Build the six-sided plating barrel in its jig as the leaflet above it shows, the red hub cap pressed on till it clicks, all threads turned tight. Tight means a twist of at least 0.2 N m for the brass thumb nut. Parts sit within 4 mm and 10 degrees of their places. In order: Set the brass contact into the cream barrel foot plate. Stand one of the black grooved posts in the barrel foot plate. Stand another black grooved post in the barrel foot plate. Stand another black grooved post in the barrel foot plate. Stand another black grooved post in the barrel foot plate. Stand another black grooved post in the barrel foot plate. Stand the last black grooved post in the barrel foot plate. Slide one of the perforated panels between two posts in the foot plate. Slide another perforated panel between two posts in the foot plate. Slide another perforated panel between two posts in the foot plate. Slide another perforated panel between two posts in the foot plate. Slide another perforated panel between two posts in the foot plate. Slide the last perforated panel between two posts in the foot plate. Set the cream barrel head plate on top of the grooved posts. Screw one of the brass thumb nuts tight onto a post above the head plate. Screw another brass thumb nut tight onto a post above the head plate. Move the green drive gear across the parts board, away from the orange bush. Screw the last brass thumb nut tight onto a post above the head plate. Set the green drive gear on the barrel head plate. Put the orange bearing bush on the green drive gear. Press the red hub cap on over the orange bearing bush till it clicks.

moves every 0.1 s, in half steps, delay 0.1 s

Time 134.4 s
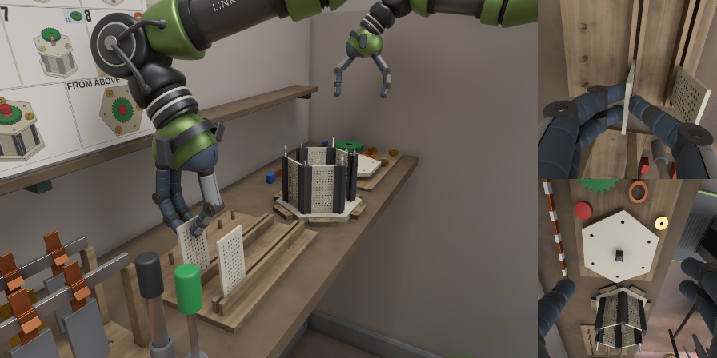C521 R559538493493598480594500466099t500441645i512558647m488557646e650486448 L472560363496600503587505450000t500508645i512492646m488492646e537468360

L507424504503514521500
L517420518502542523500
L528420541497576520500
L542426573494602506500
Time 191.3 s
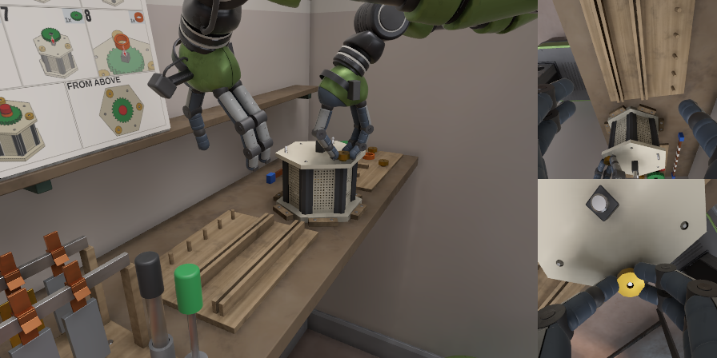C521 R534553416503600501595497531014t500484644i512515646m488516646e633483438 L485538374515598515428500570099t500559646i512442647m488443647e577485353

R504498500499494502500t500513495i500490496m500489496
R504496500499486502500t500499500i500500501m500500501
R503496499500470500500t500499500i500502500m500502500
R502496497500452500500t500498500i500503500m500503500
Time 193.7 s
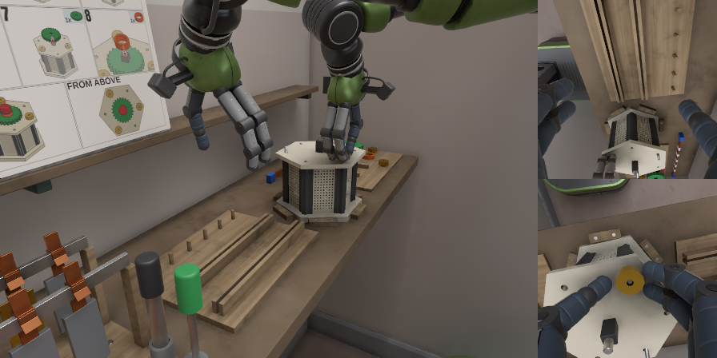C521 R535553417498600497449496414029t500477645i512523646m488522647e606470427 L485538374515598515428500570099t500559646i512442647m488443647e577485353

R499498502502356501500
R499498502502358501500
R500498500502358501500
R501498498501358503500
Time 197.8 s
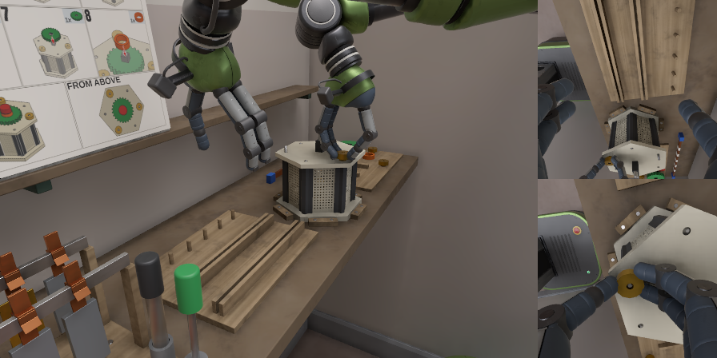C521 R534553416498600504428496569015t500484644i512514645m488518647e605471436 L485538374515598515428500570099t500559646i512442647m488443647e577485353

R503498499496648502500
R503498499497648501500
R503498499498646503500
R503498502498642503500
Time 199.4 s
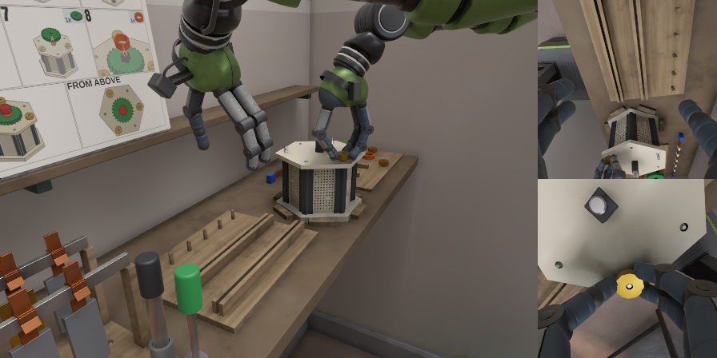C521 R534553417503600501594497533016t500483645i512514646m488517647e633483438 L485538374515598515428500570099t500559646i512442647m488443647e577485353

R502496497500452500500t500498500i500502500m500503500
R503496495500422500500t500498499i500503499m500504499
R503496495500394500500t500498499m500503500
R502496497498374499500i500502499
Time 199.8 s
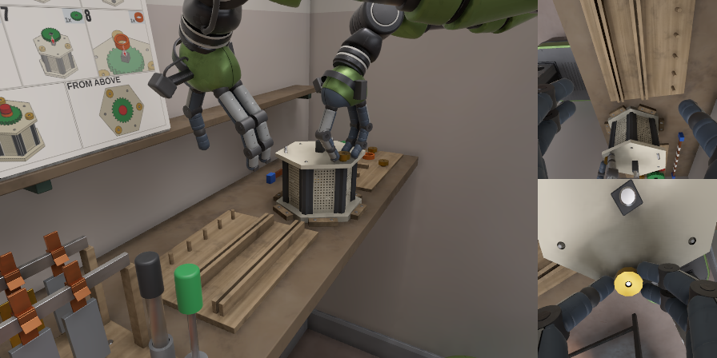C521 R534553416503600503572496569023t500479644i512519646m488521647e630482439 L485538374515598515428500570099t500559646i512442647m488443647e577485353

R502496497497364501500
R503498499497362501500t500501500m500501500
R504498500497362501500t500500501i500502501m500501500
R504498500498362499500
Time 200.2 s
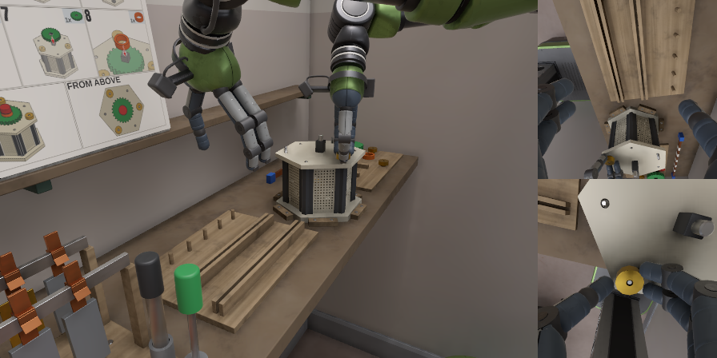C521 R534553416500600503499497600025t500479644i512520646m488522647e619478439 L485538374515598515428500570099t500559646i512442647m488443647e576485353

R506496499498360499500t500499501
R507496500500360500500t500499500i500501500
R508498503500360500500t500498500i500501500
R507498504500362500500
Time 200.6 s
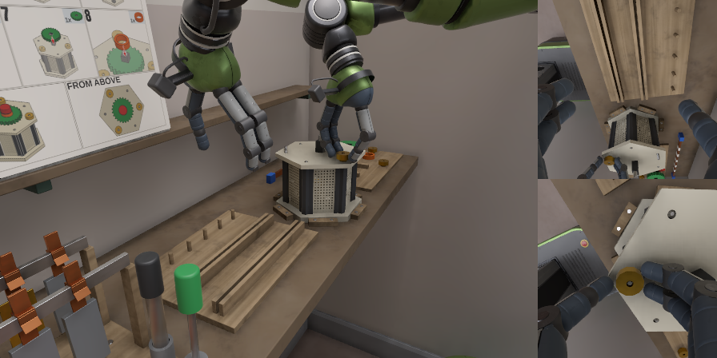C521 R535553416497600502432497574027t500478645i512521646m488523647e608473438 L485538374515598515428500570099t500559646i512442647m488443647e577485353

R505498503499362497500
R505496503501362498500
R502496504501362498500
R502498504500362500500
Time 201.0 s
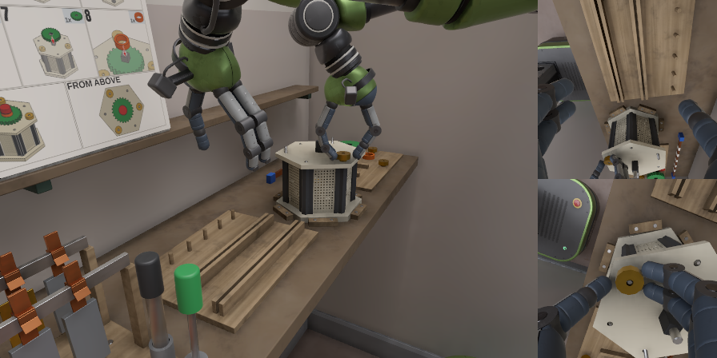C521 R535553417497600500400497499028t500476645i512522646m488523647e599466433 L485538374515598515428500570099t500559646i512442647m488443647e577485353

R502498504501360498500
R502498504500360500500
R502498504502360501500
R501498503502362501500
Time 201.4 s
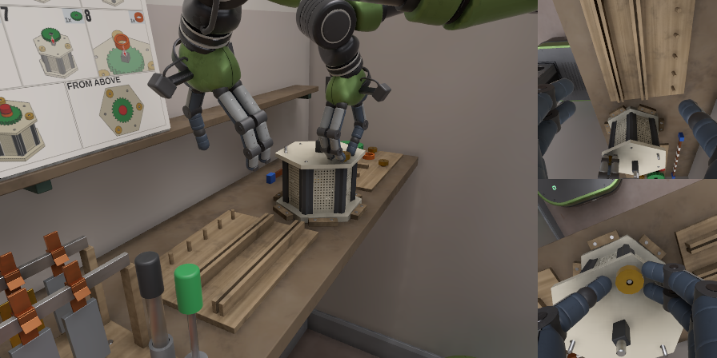C521 R535553417498600497434496425028t500476645i512522646m488523647e602467428 L485538374515598515428500570099t500559646i512442647m488443647e577485353

R502498501502364501500
R500498500502378501500
R503500499502400501500
R503500499502436501500
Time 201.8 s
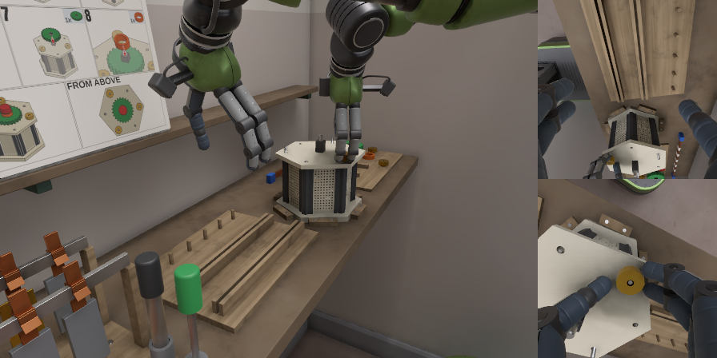C521 R534553417500600497506497400029t500476645i512522646m488523647e613474428 L485538374515598515428500570099t500559646i512442647m488443647e577485353

hold
hold
hold
hold
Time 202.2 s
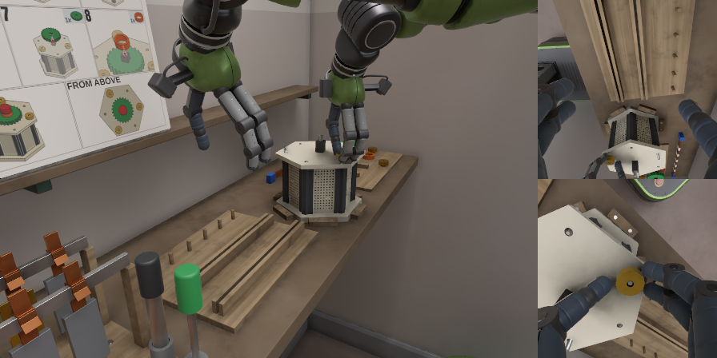C521 R534553417501600497526497403029t500476645i512522646m488523647e618477429 L485538374515598515428500570099t500559646i512442647m488443647e577485353

R503498499t500504501i500496501m500494500
R503498499500504500500
R503498499500508500500t500504500i500495500
R503498499500512500500t500505500i500494500m500499500
R503498502500518500500t500506500i500494500
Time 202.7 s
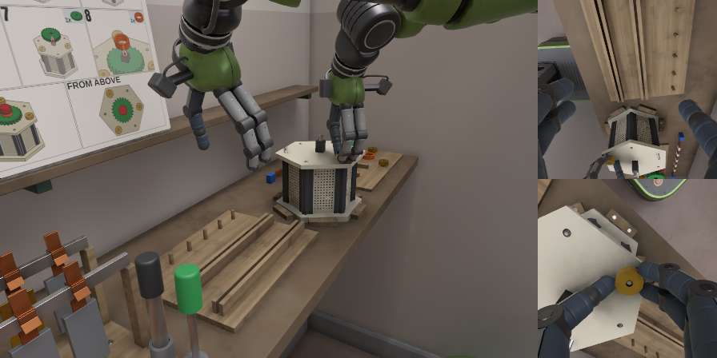C521 R534553417501600497522497402020t500481646i512518647m488518647e617476429 L485538374515598515428500570099t500559646i512442647m488443647e577485353

R503498502500532500500t500501499i500499499m500498499
R503498502500564500500t500511495i500491496m500489496
R505500503500596500500t500519491i500484493m500481493
R505498503500618500500t500520490i500483493m500482493
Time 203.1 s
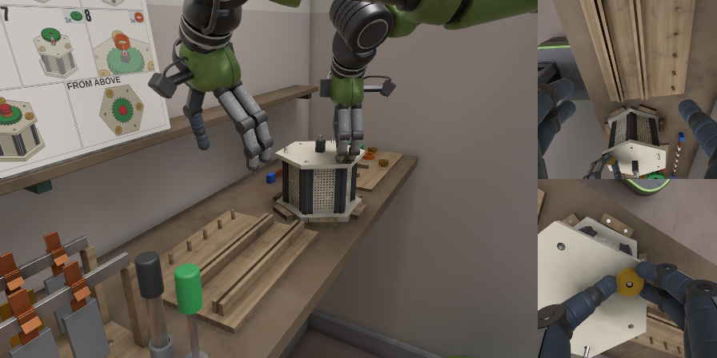C521 R535553417500600497497497400016t500483645i512516647m488517646e615475428 L486538374515598515428500570099t500559646i512442647m488443647e577485353

R505498503500626500500t500520490i500483493m500482493
R506498501501628498500t500522489i500480492m500480492
R506498501501630498500t500524487i500478490m500477490
R506496501501630498500t500526486i500477489
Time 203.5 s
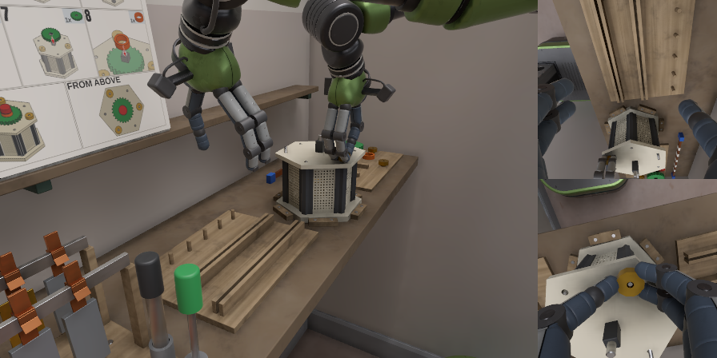C521 R535553417498600498430497428014t500484644i512515646m488516646e604468427 L485538374515598515428500570099t500559646i512442647m488443647e577485353

R506496501500630500500
R507496500500630500500t500525487
R506496499498630499500
R506496499498630499500
